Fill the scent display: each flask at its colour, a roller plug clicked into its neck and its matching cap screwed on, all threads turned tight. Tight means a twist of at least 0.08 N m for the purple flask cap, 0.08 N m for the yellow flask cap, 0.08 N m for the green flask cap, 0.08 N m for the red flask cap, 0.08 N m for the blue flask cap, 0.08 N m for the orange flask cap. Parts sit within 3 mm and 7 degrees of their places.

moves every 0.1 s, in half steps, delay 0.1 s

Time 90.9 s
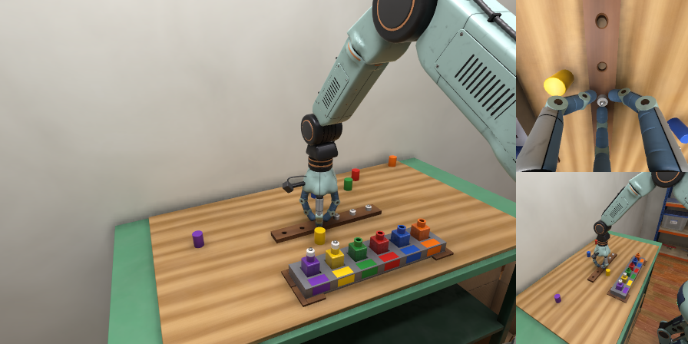C524 R539617435500600500519500598020t500483647i516509647m484509647e563493378

Rt500506500i495497500m505497500
Rt500506500i495497500m505497500
Rt500502499i498499499m502498499
Rt500504497i494497496m506496496
Rt500508495i490494493m511494493
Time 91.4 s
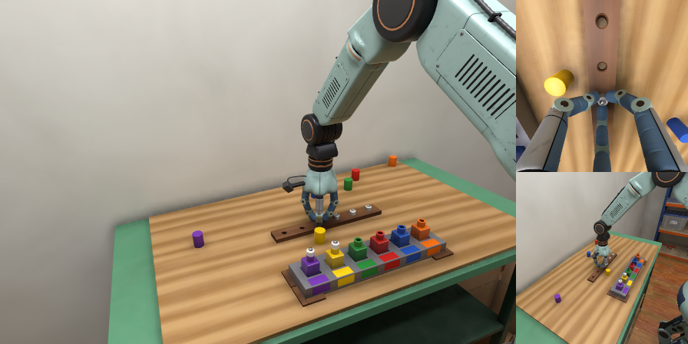C524 R539617435500600500519500598013t500487647i513508647m487508648e563493378

Ri489494494m511494494
Ri490494495
hold
hold
R500474500t500512494i485492491m515491491
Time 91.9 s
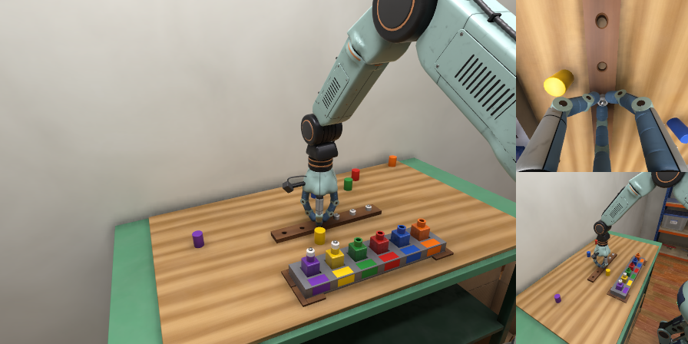C524 R539617435500600500519500598012t500488646i512507646m487507647e563493378

R501446498t500516491i480489487m520488487
R505418485
R511406470m521488487
R521414446t500515492
R528436421
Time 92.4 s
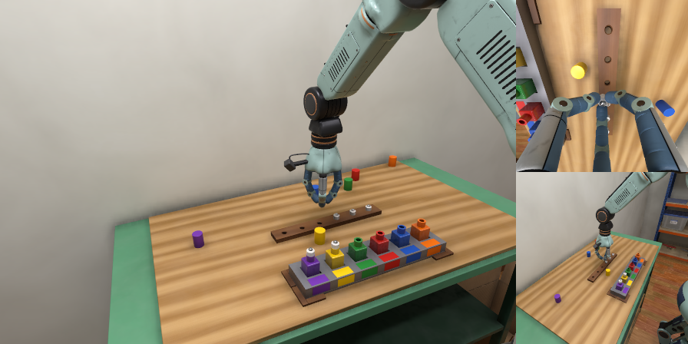C524 R542597428500600500519500598010t500489646i512507646m488507646e568479366

R534464404
R538488397
R538500395
R537504398
R528514421
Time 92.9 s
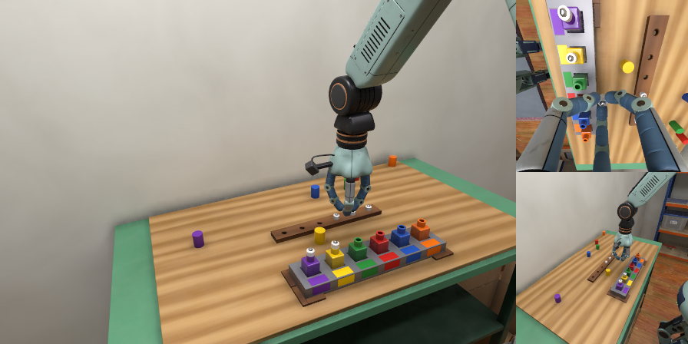C524 R551592401500600501519499598010t500489646i512507646m488507646e575465348

R518522449
R507516477
hold
hold
hold
R499504502
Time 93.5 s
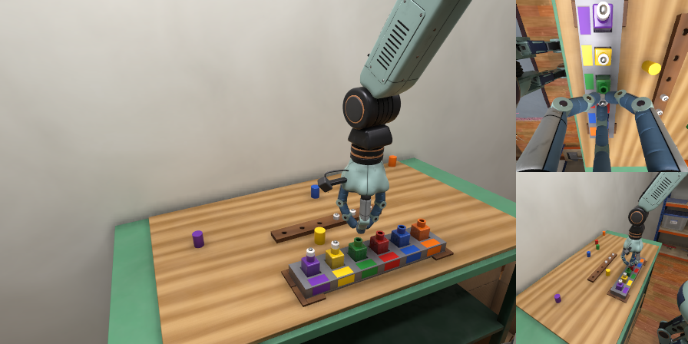C524 R554595394500600500519500598010t500489646i512507646m488507646e575464346

R497508503
R498510501
R500510500
R500510500
R500510500
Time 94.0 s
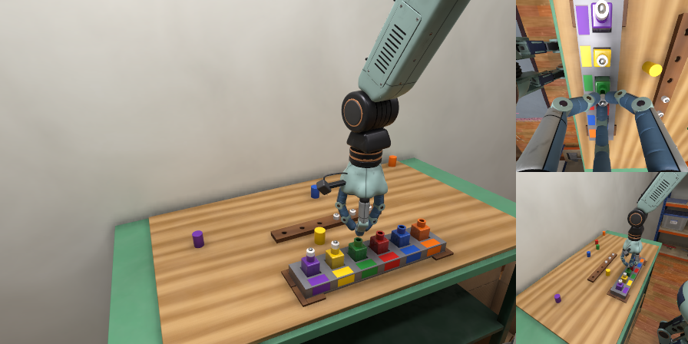C524 R553598394500600500519500598010t500489646i512507646m488507646e574465348

R500510500m521489486
R500510500
R500510500
R500510500
R500512500
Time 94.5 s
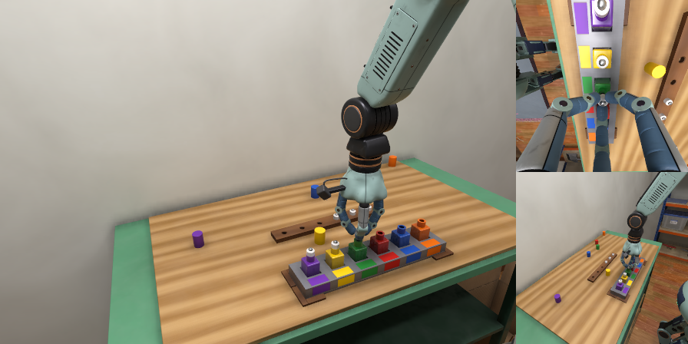C524 R553600394500600500519500598010t500489646i512507646m488507646e573466350

R500512500
R500514500
R500518500
R500520500
R500522500m520488488
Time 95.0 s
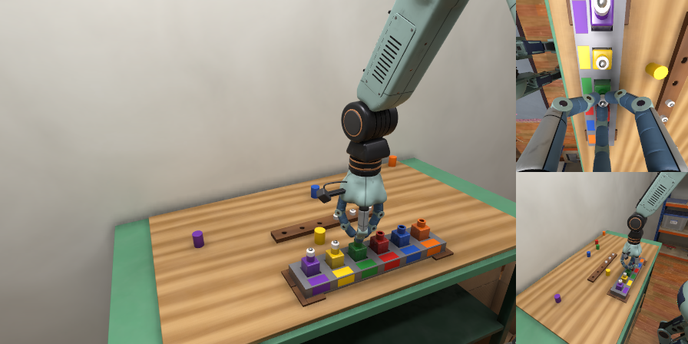C524 R553602394500600500519500598010t500489646i512506646m488507645e573467351

R499500502
hold
hold
R500500500
hold
